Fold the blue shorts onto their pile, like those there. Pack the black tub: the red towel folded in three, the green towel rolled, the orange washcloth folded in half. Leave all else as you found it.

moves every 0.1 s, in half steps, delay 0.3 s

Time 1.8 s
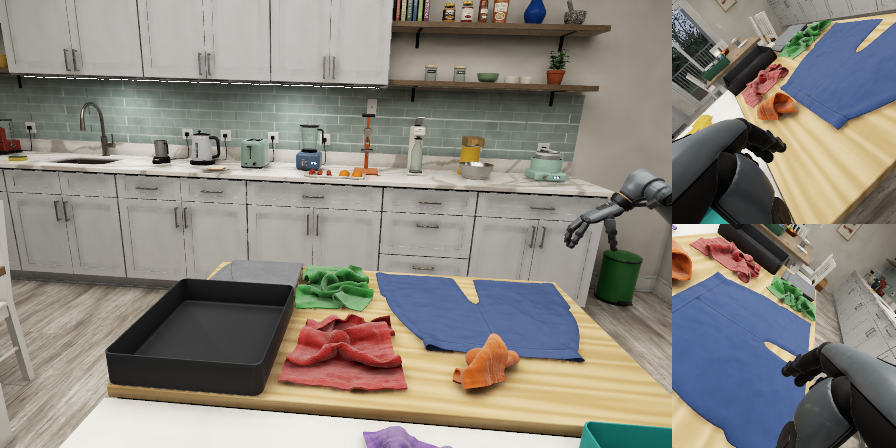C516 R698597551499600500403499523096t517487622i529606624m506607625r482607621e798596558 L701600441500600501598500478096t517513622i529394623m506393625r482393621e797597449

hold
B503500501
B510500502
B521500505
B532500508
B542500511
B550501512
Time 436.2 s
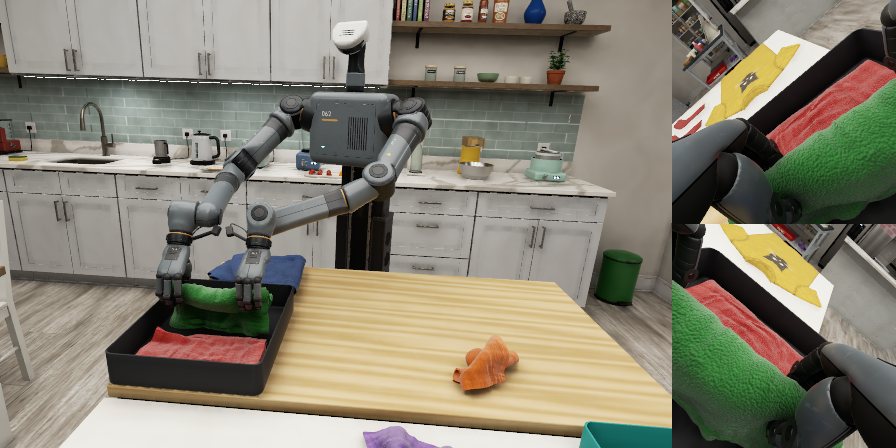C516 R405625497500600507493507401017t518532623i525565624m506566624r486561621e422556604 L449627494501600507507493599016t517470623i525438625m506437624r486441622e534555547

R503514530509500501500 L503514527510500499500
R503514530510500499500 L502514529512500500500
R503514527510500499500 L502514529510500499500
R501514526510500499500 L503514527510500499500
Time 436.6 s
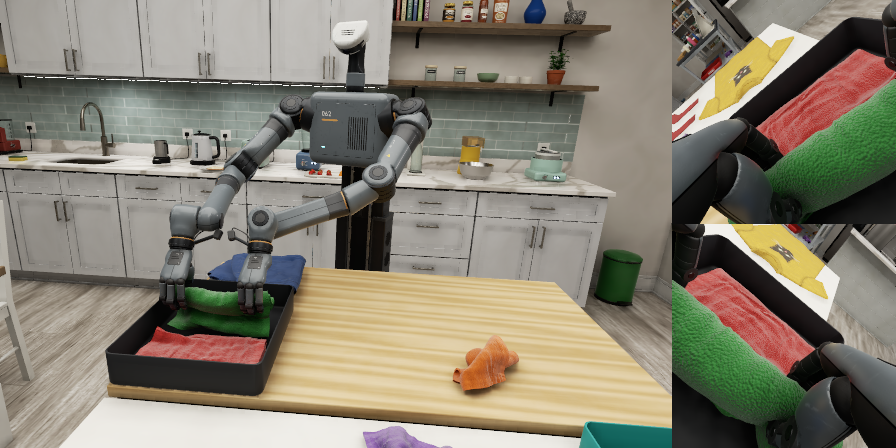C516 R405630502501599511492511401017t518532623i525565624m506566624r486561621e422557606 L450631498501599511508489599016t517470623i525438625m506437624r486441622e534556548

R501514526510500499500i500495499 L503514527512500500500
R501512526512500500500 L502514524512500500500t501487497
R504512525512500500500 L502514524510500499500
R503510523510500499500t500508498 L503512523510500499500
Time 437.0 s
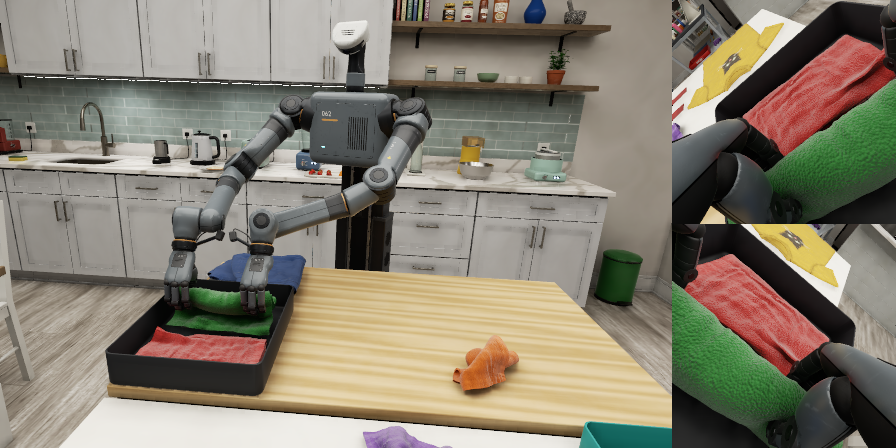C516 R406633509502598519492519402017t518532623i525564624m506565624r486561621e421559609 L450634505501598520508480598016t517471624i525439625m506437624r486441622e535558550

R502508520510500499500 L502508520510500499500r500502499
R501504514508500498500 L503506515507500500500i499507498
R501504510505500499500 L500504512507500500500
R501502505 L501502505
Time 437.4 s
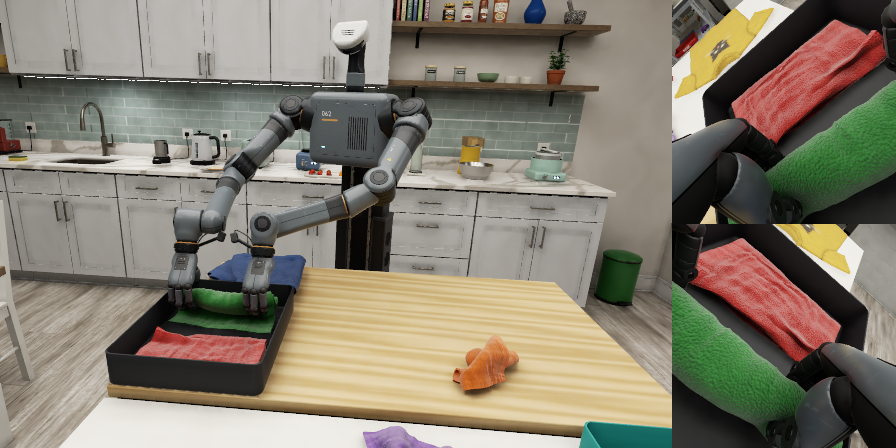C516 R406635514502596527492527404017t518532623i525564624m506565624r486561621e421559610 L450637510502596527508473596016t517471624i525439624m506437624r486442621e535559551

hold
hold
hold
hold
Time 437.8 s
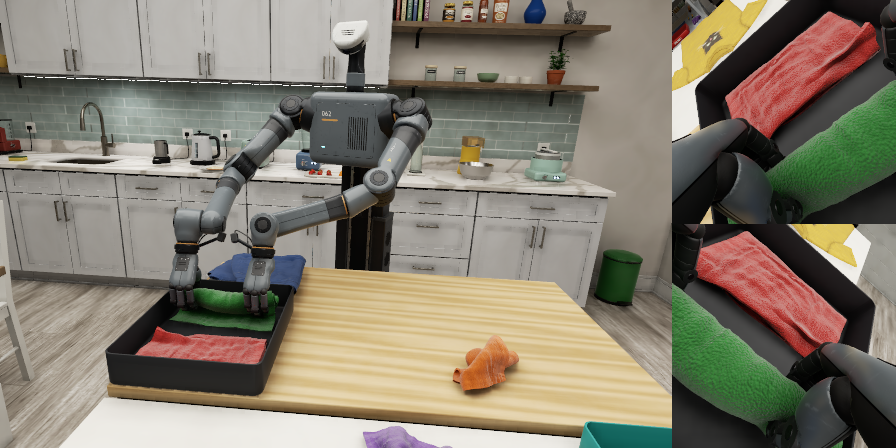C516 R406636515503596529493529405017t518532623i525564624m506565624r486561621e420559610 L451637512502596530508470595016t517471624i525439624m506437624r486442621e535559551

R500500504504500500500 L500500504503500499500
R501502510507500500500 L501504510505500499500
R501504514507500500500 L501506514507498500500
R502506517510500499500 L502506517510498499500
R501506519512500500500 L501506519512500500500
R502506517512498500500 L503506518512500500500t501486496m500503500
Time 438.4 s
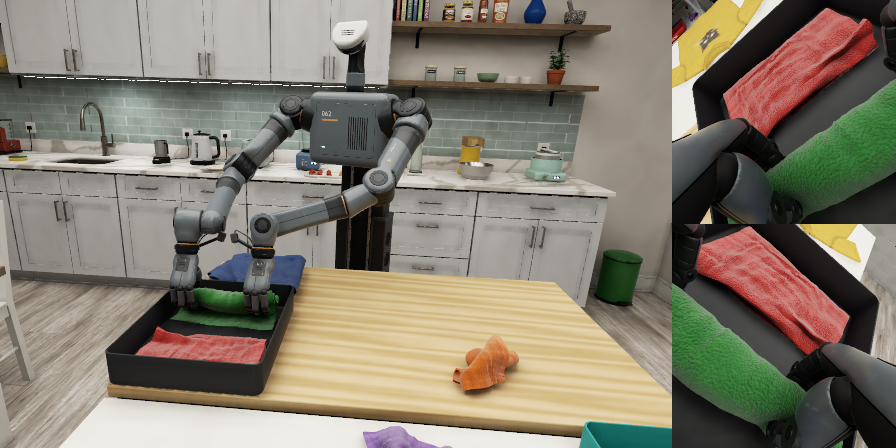C516 R406637517503594533492533406017t518532623i525564624m506565624r486561621e420559610 L451638514502595532507467594016t517471624i525439624m506437624r486442621e534560552

R502506517512498500500m500497499 L503506518512500500500
R502506517512500500500r500499500 L502506517513500498500r500502500
R502506517512500500500 L502508517513500498500m500503499
R502506517513500498500 L502506517512500500500i499507498
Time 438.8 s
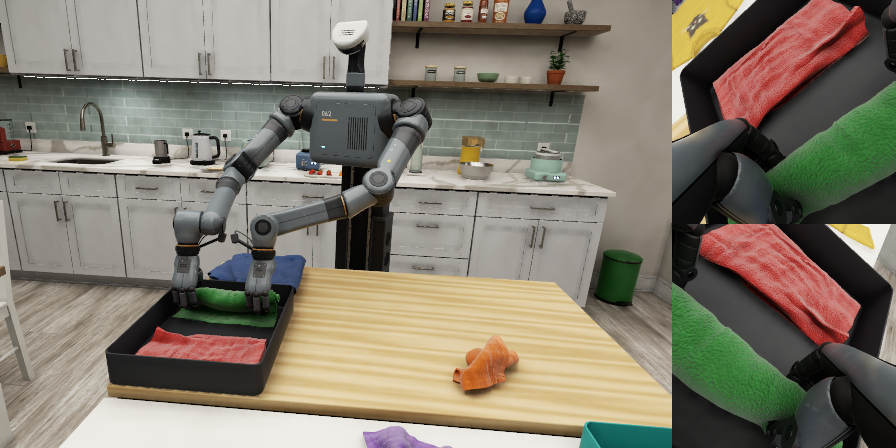C516 R407638521503591540493541409017t518532623i525564624m506565624r486561621e421559609 L451639518503592540507460591016t517471624i525439624m506438624r486442621e534560552

R502504517513500498500 L502506517512500500500
R500504516512500500500 L502506517512500500500
R501504514512500500500 L501506514512500500500
R501506514512500500500 L501506514513500498500
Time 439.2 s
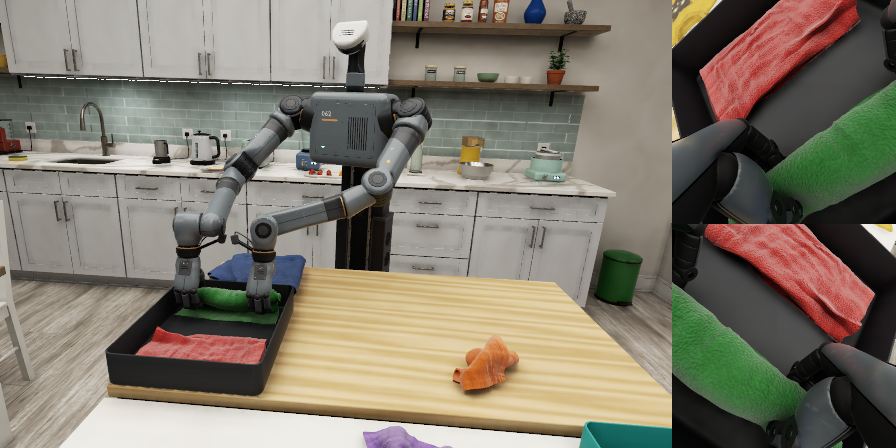C516 R407639525504587549494549413016t518532623i525564624m506565624r486561621e422558607 L451641522503588548507452587016t517471624i525440624m506438624r487443621e533560553

R503506515510500499500 L501504514511500497500
R503506515510500499500 L501504514510500499500
R501504514510500499500 L502504513510500499500
R500502512510500499500 L503504511510500499500
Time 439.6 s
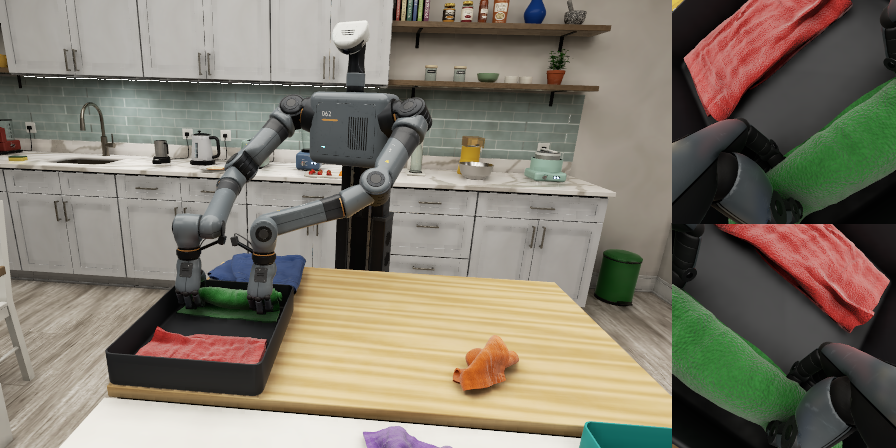C516 R407640529504583555494555417016t518532623i525564624m506565624r486561621e423558605 L451642525504583555506445583015t517471624i525440624m506438624r487443621e531560554

R499502509509500501500 L502504508507500500500
R501502505 L501502505504500500500
R501502503503500499500 L501500503
hold
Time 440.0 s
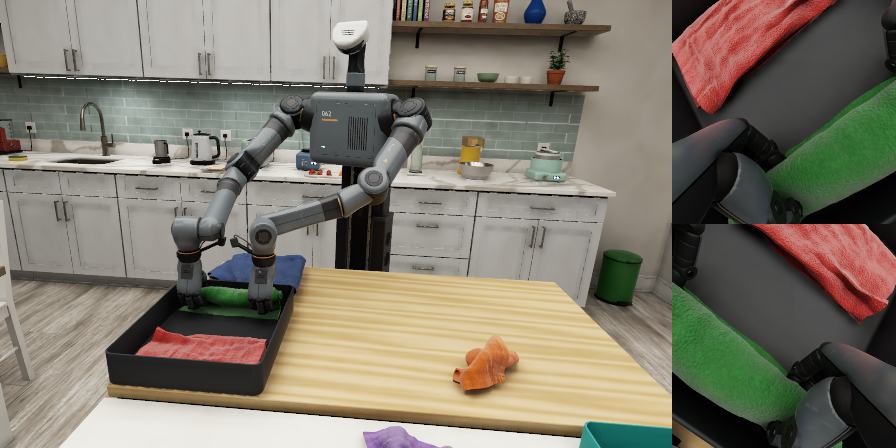C516 R407641531504579561494561421016t518532623i525564624m506565624r486561621e424557603 L452643528505580560506440580015t517471624i525440624m506438624r487443621e530560555

hold
hold
hold
R500500500 L500500500
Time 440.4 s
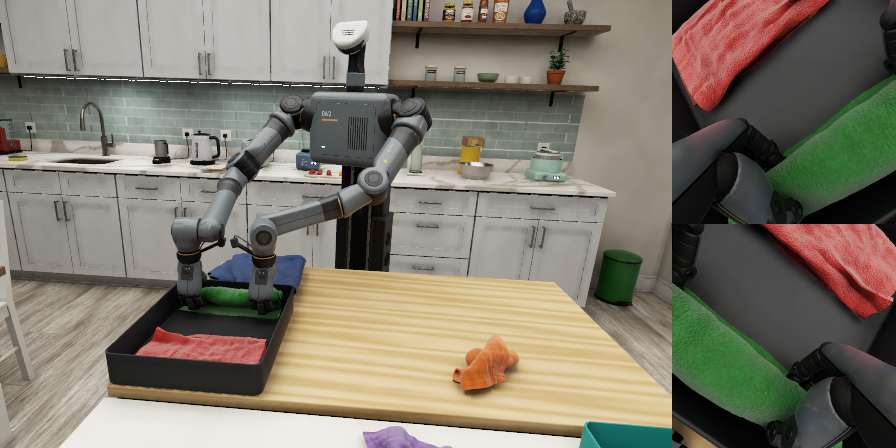C516 R407642532505579562494562422016t518532623i525564624m506565624r486561621e425557602 L452643528505579561506439579015t517471624i525440624m506438624r487443621e530560555

R499500497497500501500
R500500496 L501500498
R499502497497500501500 L499502497497500501500t501490497i500504499m500501500r500499500
R500502496496500500500 L499502497496500500500t500496499i500499500m500499500r500495500
R499502497493500500500t500505499i500498500m500498500r500501500 L501500498496500500500t500503499i501493500m500494500r499492499e506500494
R500500496493500500500t500498500i500502500m500501500r500505500 L501500498495500501500t500500499i500496500m500497500e509500493
R500500496493500500500t499491501i501507501m500506501r499509500 L500500496493500500500t500505500i501492500m500493500r499489499e507502495
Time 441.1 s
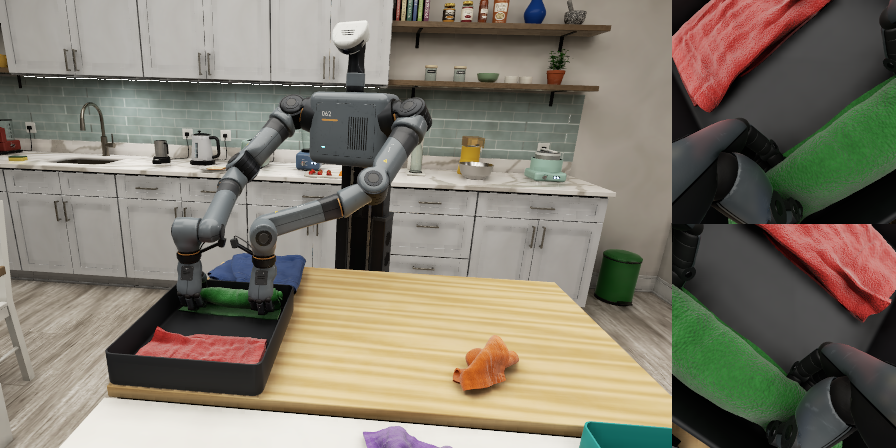C516 R407642531504580560494560420016t518532623i525564624m506565624r486561621e424557603 L452643528504580559506440580016t517471624i525440624m506438624r486442621e530560555

R500500496493500500500t499494500i500503500m500503500r499506500e488500512 L500500496493500500500t500502500i500495500m500496500r500495500e505502499
R499502497493500500500t499490500i501508500m500507500r499508500 L499500497493500500500t500508500i501490500m500490500r499492501
R500500496491500499500t500495500i500503500m500502500r500503500 L499500497493500500500t501504500i500498500m500498500r500499501
R500500496490500501500t500492500i501507500m500506500r499507500 L500500496490500501500t500507500i500495500m500495500r499494500
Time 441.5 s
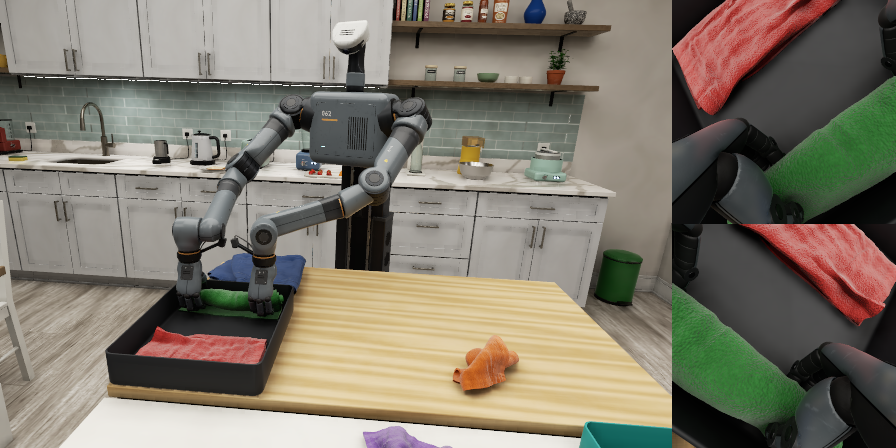C516 R407642530504583556494556418024t517528623i525567624m506568625r486566621e423558605 L452643527504583556506443582026t517475623i525433625m506433624r486433620e531560554

R500498493487500502500t500498500i500502500m500502500r500503500 L500498493489500503500t500502500i500499500m500499500r500497500
R500498493487500502500t500494500i501507500m500507500r499508500 L500498493487500502500t500506500i501494500m500493500r499492500
R501498491486500501500t500499500i500502500m500503500r500503500 L501498491486500501500t500501500i500499500m500498500r500498500
R501496491486500501500t500494500i501508500m500507500r499507500 L500496493486500501500t500506500i501494500m500494500r499494500
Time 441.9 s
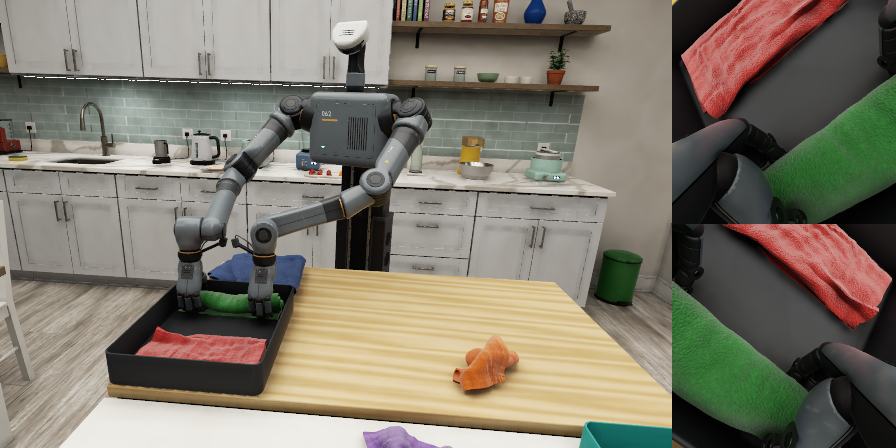C516 R407642528503587550493550414040t517518623i526575625m506574625r485574621e421559609 L451644526504586550507450586041t517482624i526425625m506425624r485426621e533561554

R500496493486500501500t500498500i500502500m500502500r500501500 L500496493486500501500t500502500i500498500m500499500r500498500
R500496493487500499500t500493500i501507500m500507500r499506500 L499496495486500501500t500507500i501493500m500493500r499493500
R500496496488500500500t500498500i500501500m500502500r500502500 L500496493487500502500t500502500i500499500m500498500r500498500
R500494493488500500500t500493500i501506500m500506500r499507500 L501496494490500501500t500506500i501494500m500493500r499494500
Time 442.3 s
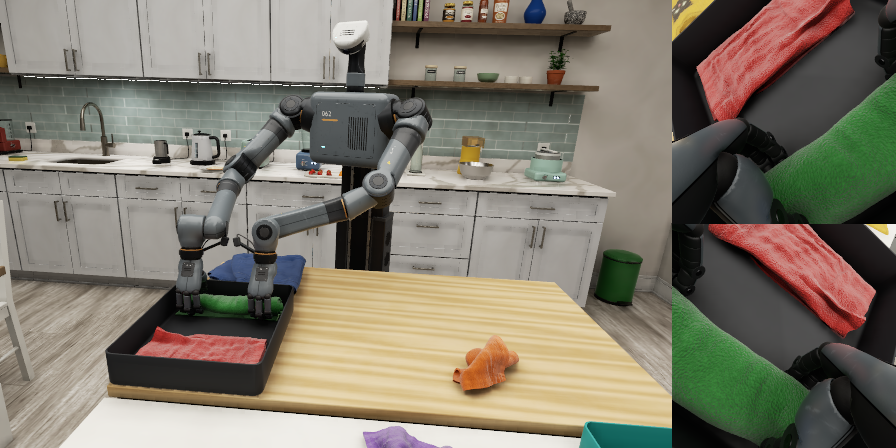C516 R407642526503591541493541409051t517514623i527580625m506580625r484581621e419560614 L451643524503591541507459591051t517487624i527420625m506420625r484420621e535562554

R500496496490500501500t500498500i500501500m500501500r500502499 L501496494490500501500t500502500i500498500m500498500r500498500
R500498496493500500500t500493500i501506500m500507500r499506499 L500496496493500500500t500507500i501493500m500493500r499493500
R499498497495500501500t500493500i501507500m500507500r499507500 L499498497496500500500t500507500i501493500m500493500r499493500
L498498499m500494500
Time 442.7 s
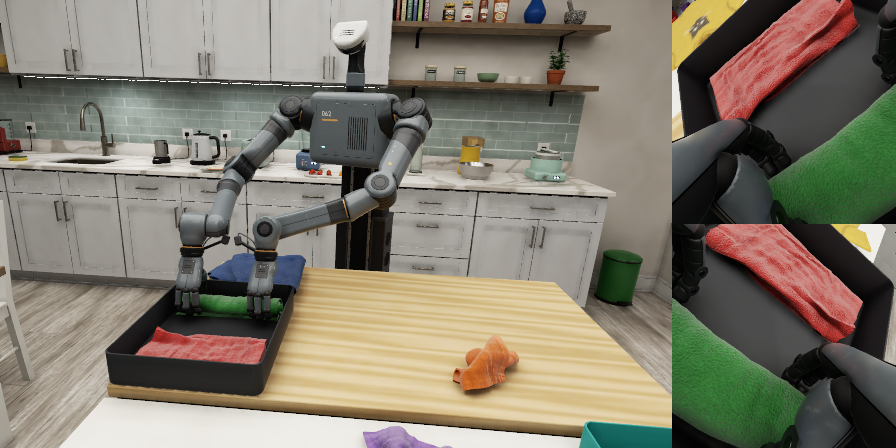C516 R407641525502595532493532406061t516508623i527585625m506585625r484586622e418562618 L451642522502594533507467594061t517492624i527415625m506414625r484414621e537563554

hold
hold
Rm500501500
hold
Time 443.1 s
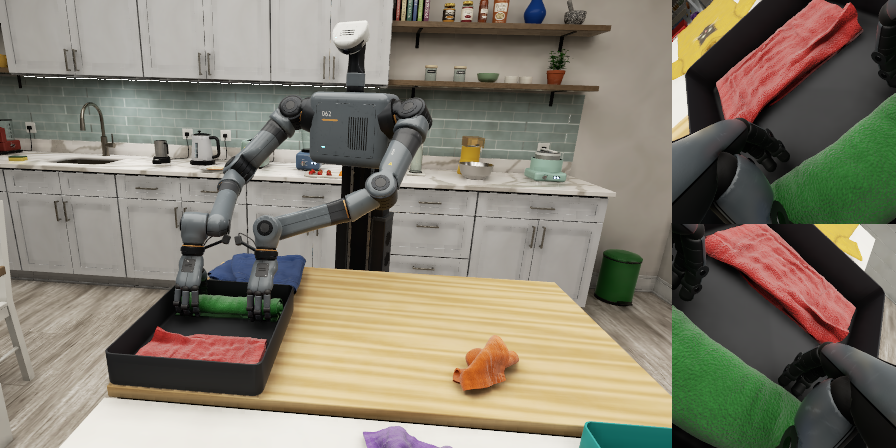C516 R407641524502596529493529405075t516501624i528592625m506592625r483593621e418562619 L451642521502595530507470595075t517499624i528407625m506407625r483407621e537563554

hold
R502488501 L500488500497500501500t500501500
R500476500498502499500t500499500i500501500m500501500r500501500 L500476500i500499500m500499500r500499500
R501464498 L502466501497500501500
R501456498498500499500i500501500 L501458498496500500500t500501500
R500454496i500501500 L500454496
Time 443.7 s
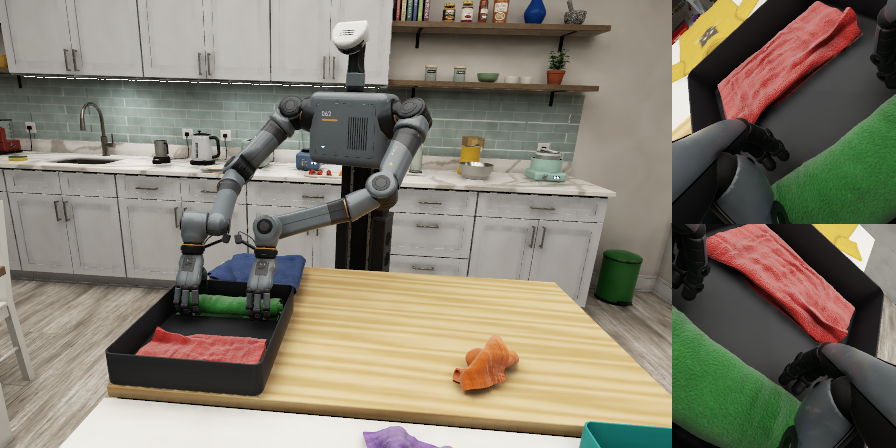C516 R407638524502596529492529405076t516500623i528593625m506593625r483593621e417562620 L451640521502596529507471595077t516500624i528407625m506407625r483407621e538563553

R501454494498500499500 L500454496497500501500
R502454492 L501456494e511488481
R500454493497500501500m500501500r500501500 L503456495498500499500i500499500m500499500r500499500
R502454492 L504454493
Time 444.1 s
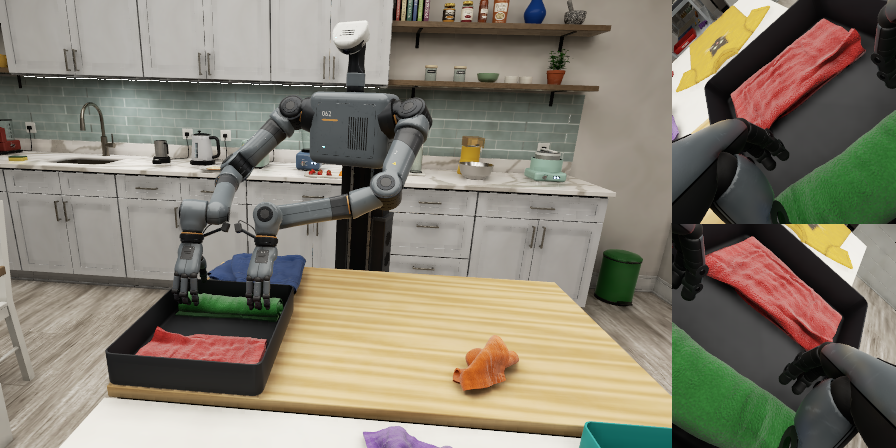C516 R407629523503596527492527404078t516499623i528594625m506594625r483594621e414560622 L451630520502596526507474596078t516501624i528407625m506406625r483406621e541562551

R504456493498500499500 L503456495498500499500
R502454492498500499500 L504456493497500501500
R502456489t501499500i500501500 L505456491t501501500
R503460490 L505458491
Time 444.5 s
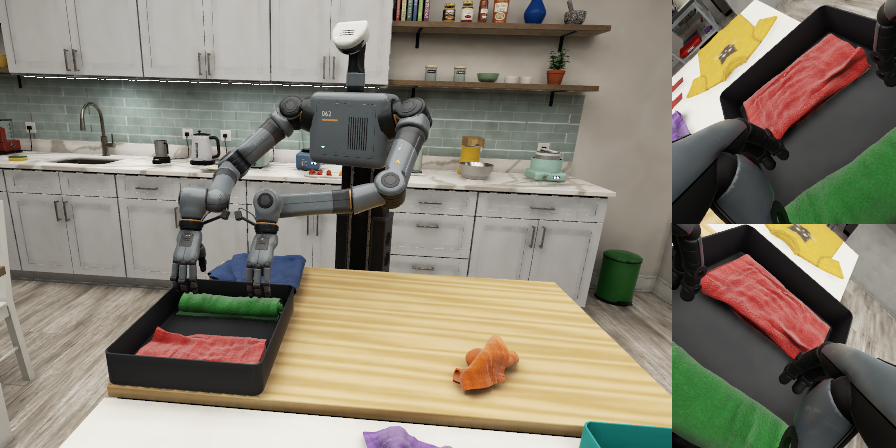C516 R407619522502597526492526404079t516499623i528594625m506595625r483595621e412558622 L452621519502597525507475597079t516501624i528406625m506405625r483405621e542560548

R503466490497500501500 L504464493
R502474492 L504474493498500499500
R500482496 L502482497
R499490497 L501492498
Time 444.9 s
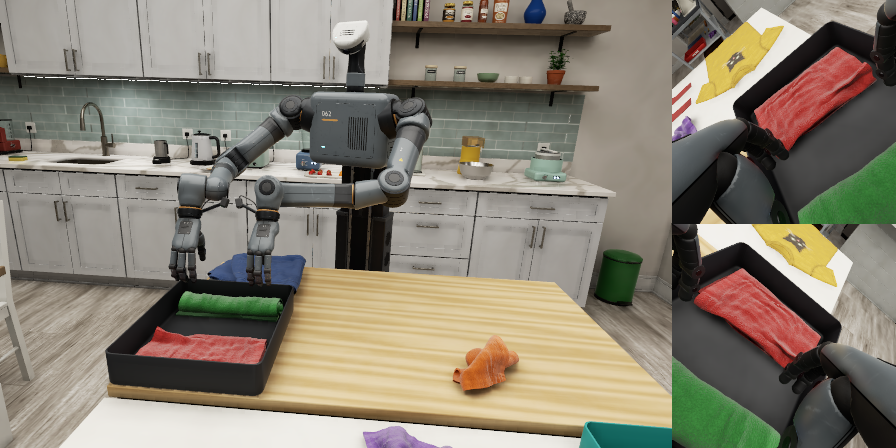C516 R408611520502597524492524403080t517499623i528595625m506595625r483595621e410556622 L453612517501597524507476597080t517502624i528406625m506405625r483405621e544558545

hold
hold
hold
B500500503
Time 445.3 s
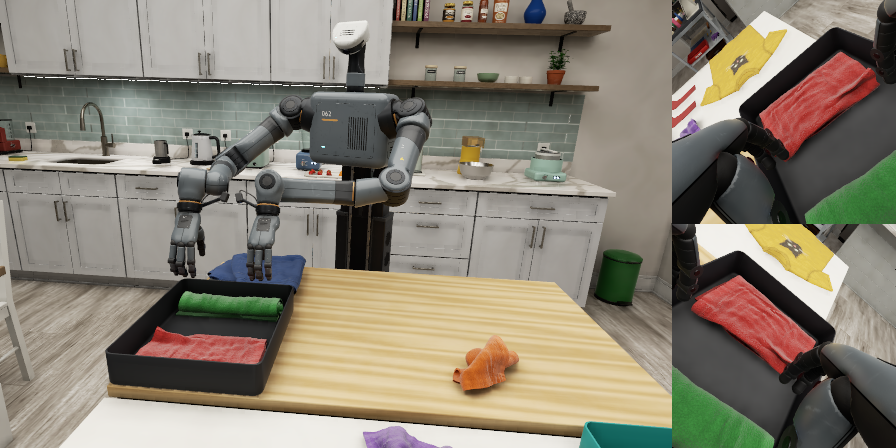C516 R408608519502597524492524403080t517499623i528595625m506595625r483595621e410555621 L453610516502597523507477597080t517502624i528406625m506405625r483405621e544558545

B500500512
B500500525
R503500499 L504500498 B500500539
B500500551
R506500497 B500500561
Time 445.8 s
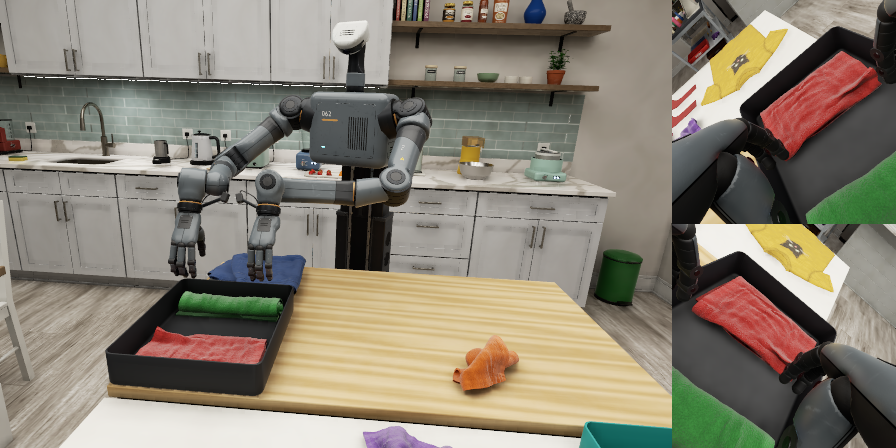C516 R410608517502597524494524403080t517499623i528595625m506595625r483595621e411555618 L455610515502597523505477597080t517502624i528406625m506405625r483405621e547558546

B500500568
R503498499 L502498501 B500500573
L502498501 B500500576
B500500578
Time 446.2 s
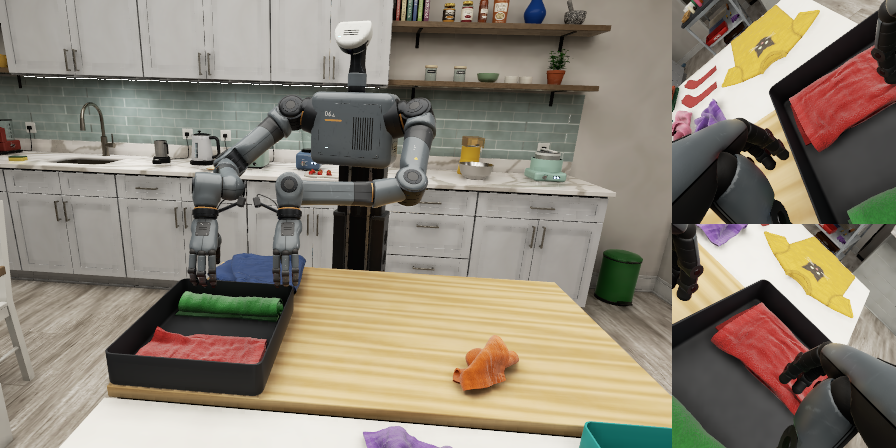C516 R431609500498597524509524403080t517499623i528595625m506595625r483595621e416555599 L476610506498597523490477597080t517502624i528406625m506405625r483405621e563558551

B500500577
B500500574
B500500569
B500500561
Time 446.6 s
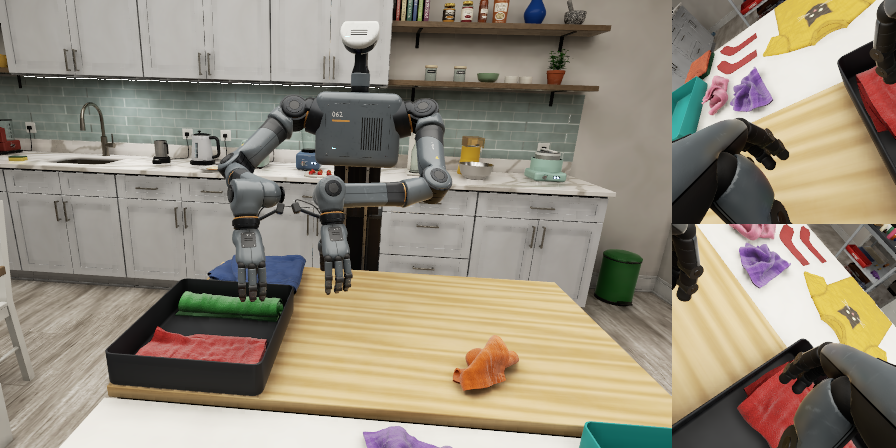C516 R465608483493597523531524408080t517499623i528595625m506595625r483595621e428555576 L507610499493597522469477592080t517502624i528406625m506405625r483405621e582558562

B500500551
R497500501 B500500539
L497500501 B500500527
R495500501 L496500500 B500500514
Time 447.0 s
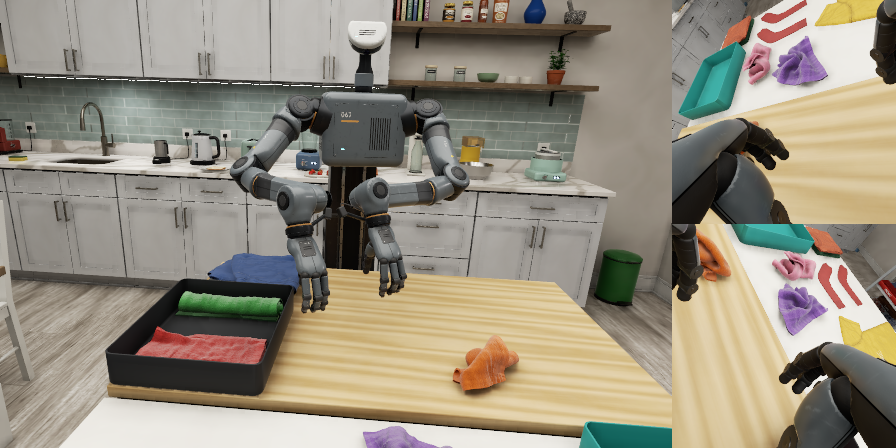C516 R493608476489597521547524415080t517499623i528595625m506595625r483595621e439555562 L532610498489597521453476585080t517502624i528406625m506405625r483405621e593558572

R493500500
hold
L497500501
hold
